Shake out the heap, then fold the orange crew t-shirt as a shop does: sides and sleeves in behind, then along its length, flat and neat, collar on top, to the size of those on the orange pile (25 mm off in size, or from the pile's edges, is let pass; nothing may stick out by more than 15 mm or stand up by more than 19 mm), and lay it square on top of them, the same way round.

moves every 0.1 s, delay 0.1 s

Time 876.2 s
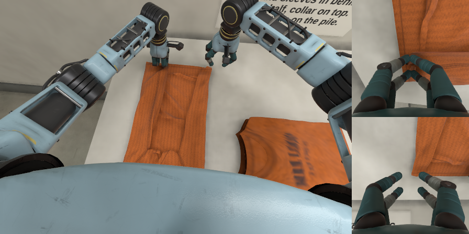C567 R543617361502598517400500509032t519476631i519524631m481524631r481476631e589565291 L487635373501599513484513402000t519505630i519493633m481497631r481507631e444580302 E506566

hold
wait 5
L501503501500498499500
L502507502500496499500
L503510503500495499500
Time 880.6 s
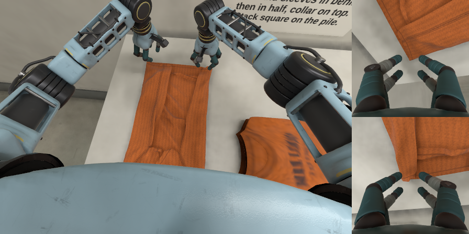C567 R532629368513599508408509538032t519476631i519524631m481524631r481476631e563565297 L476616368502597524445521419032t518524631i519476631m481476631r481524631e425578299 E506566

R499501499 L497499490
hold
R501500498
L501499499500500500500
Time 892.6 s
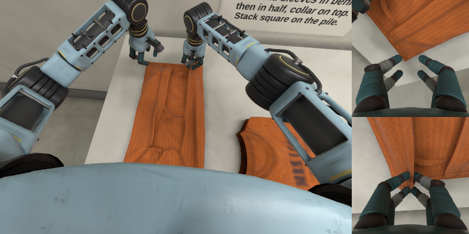C567 R519633371502599514402500517000t519493632i519508632m481507632r481492632e554566296 L474616364501598520438517423032t518524631i519476631m481476631r481524631e422578298 E506566

R491505500501494496500
R494504498501495496500e459488492
R497503496e469491493
hold
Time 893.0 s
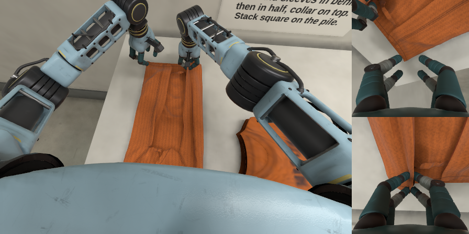C567 R516635372506599515401504511000t519493632i519508632m481507632r481492632e542563294 L474616364501598520438517423032t518524631i519476631m481476631r481524631e422578298 E506566

hold
hold
hold
hold
hold
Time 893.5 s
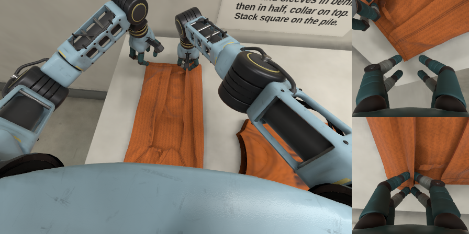C567 R516636372507599515401505510000t519493632i519508632m481507632r481492632e537562293 L474616364501598520438517423032t518524631i519476631m481476631r481524631e422578298 E506566

hold
hold
hold
hold
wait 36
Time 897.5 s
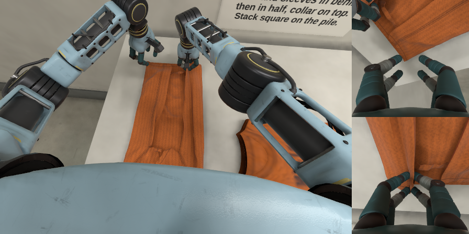C567 R516636372507599515401505510000t519493632i519508632m481508632r481493632e538562293 L474616364501598520438517423032t518524631i519476631m481476631r481524631e422578298 E506566

hold
R502503498501500502500e522511503
R504507495502500503500e541523506
R506510493503500504500
R507509493504500504500
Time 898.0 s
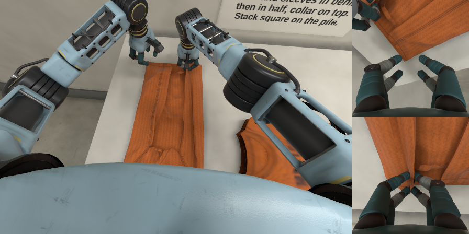C567 R516637372506599516401504510000t519493632i519508632m481508632r481493632e543564294 L475616364502598520439517423032t518524631i519476631m481476631r481524631e423578298 E506566

R505506494
hold
hold
R501500498500499501500
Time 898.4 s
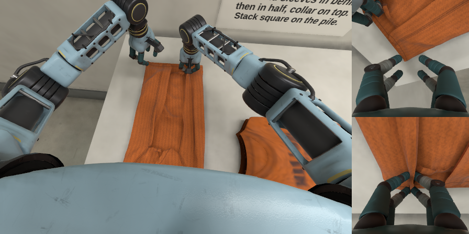C567 R517639370502598519401501510000t519493632i519508632m481508632r481493632e554571294 L474616364501598520438517423032t518524631i519476631m481476631r481524631e422578298 E506566

hold
hold
hold
hold
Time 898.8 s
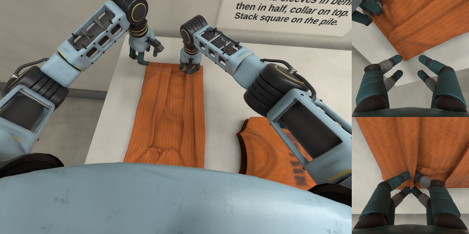C567 R517639370502598519400500509000t519493632i519508632m481508632r481493632e555571294 L474616364501598520438517423032t518524631i519476631m481476631r481524631e422578298 E506566

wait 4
R498499498501500501500t500523487i500468479m500468479r500531479
R496499498t500512493i500481488m500481488r500518488
R494499498502500502500t500494498i500502497m500503497r500497497
R493499498502500502500t500484499i500515499m500516499r500484499
R494500499503500503500t500482500i500517500m500518500r500482500
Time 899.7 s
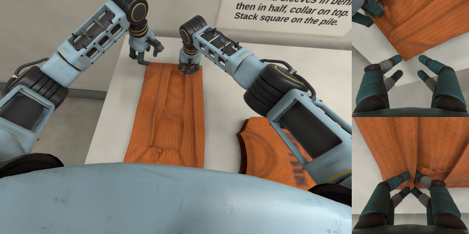C567 R516639370501598520400499509000t519492631i519509631m481508631r481492631e555571294 L474616364501598520438517423032t518524631i519476631m481476631r481524631e422578298 E506566

R494500499r500484501
R494500499503500502500t500495500i500507500m500507500r500493500
R493499499503500502500i500502500m500501500r500499500
R493499499503500503500t500501500
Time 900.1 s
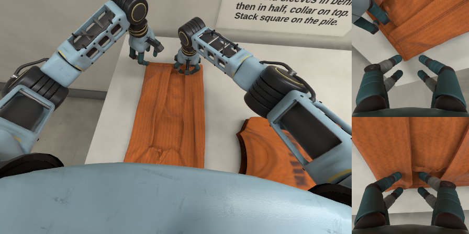C567 R513639370498597523400496509033t519475631i519524631m481525631r481475631e555572294 L474616364501598520438517423032t518524631i519476631m481476631r481524631e422578298 E506566

R494499499t500502499i500496499m500496499r500504499
R494499499502500503500t500506499i500490498m500491498r500509498
R493499499502499502500t500508498i500487497m500488497r500512497
R493497499503499502500t500506499i500491498m500492498r500508498
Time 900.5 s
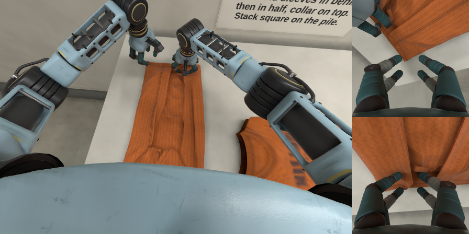C567 R511639371496597525401493509028t519477630i519521630m481521630r481479630e555573294 L474616364501598520438517423032t518524631i519476631m481476631r481524631e422578298 E506566

R493494498m500496500r500504500
R494488497502500501500t500501501i500500501m500500501r500500501
R496481494t500500501i500502501m500502501r500498501
R502473489501501499500m500502501r500498501
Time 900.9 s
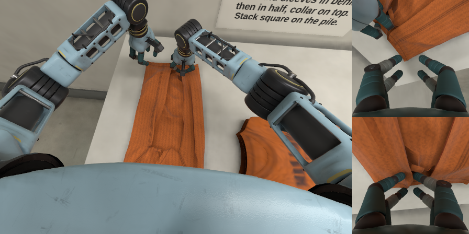C567 R508638371494596528401491508014t519483629i519513629m481514629r481486629e556573294 L474616364501598520438517423032t518524631i519476631m481476631r481524631e422578298 E506566

R508467483500501498500t500493501i500510502m500510502r500491502
R518465476499501497500r500491502
R526465470497500496500i500508501
R534467467495500495500r500496500
